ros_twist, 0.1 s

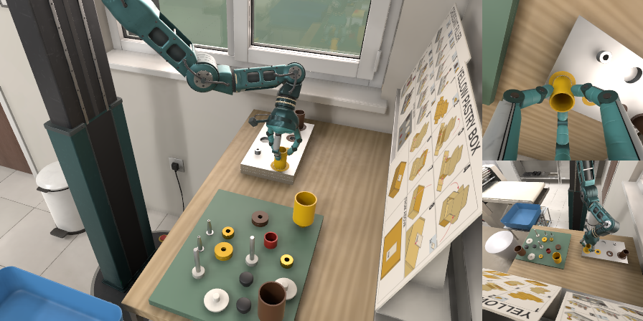R 481 196 99, 0 0 -100, -6 100 0, 34, tips 0 -25 152, 21 12 152, -22 13 152. Base. Camera 793 -720 810, -35 71 -61, 90 44 -1

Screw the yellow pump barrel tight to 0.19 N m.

twist: {linear: {x: 0.000, y: 0.000, z: 0.000}, angular: {x: 0.00, y: 0.00, z: 0.00}}
gripper: {position: 0.019}
thumb: {thumb_x: 0.000, thumb_y: 0.000, thumb_z: 0.000}
index: {index_x: 0.000, index_y: 0.000, index_z: 0.000}
middle: {middle_x: 0.000, middle_y: 0.000, middle_z: 0.000}
cmd_vel: {linear: {x: 0.000, y: 0.000}, angular: {z: 0.00}}
